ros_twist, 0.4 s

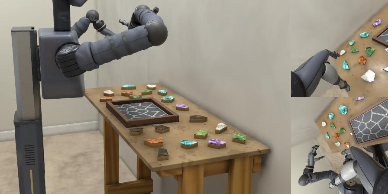R 355 180 377, -43 90 -7, 27 6 -96, 72, tips 15 -12 123, 15 105 124, 6 44 74, -10 40 66, -21 39 59. L 348 469 237, 0 0 -100, -100 0 0, 96, tips 15 12 123, 24 -105 124, 6 -106 125, -10 -40 66, -21 -39 59. Base. Camera -54 -1759 623, 25 93 -28, 97 -26 1

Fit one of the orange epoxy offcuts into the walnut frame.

right_twist: {linear: {x: 0.195, y: -0.038, z: 0.180}, angular: {x: 0.88, y: 2.12, z: -1.09}}
right_gripper: {position: 0.072}
right_thumb: {thumb_x: 0.000, thumb_y: 0.000, thumb_z: 0.000}
right_index: {index_x: 0.000, index_y: 0.000, index_z: 0.000}
right_middle: {middle_x: 0.000, middle_y: 0.000, middle_z: 0.000}
right_ring: {ring_x: 0.000, ring_y: 0.000, ring_z: 0.000}
right_little: {little_x: 0.000, little_y: 0.000, little_z: 0.000}
left_twist: {linear: {x: 0.000, y: 0.000, z: 0.000}, angular: {x: 0.00, y: 0.00, z: 0.00}}
left_gripper: {position: 0.096}
left_thumb: {thumb_x: 0.000, thumb_y: 0.000, thumb_z: 0.000}
left_index: {index_x: 0.000, index_y: 0.000, index_z: 0.000}
left_middle: {middle_x: 0.000, middle_y: 0.000, middle_z: 0.000}
left_ring: {ring_x: 0.000, ring_y: 0.000, ring_z: 0.000}
left_little: {little_x: 0.000, little_y: 0.000, little_z: 0.000}
cmd_vel: {linear: {x: 0.000, y: 0.000}, angular: {z: 0.000}}
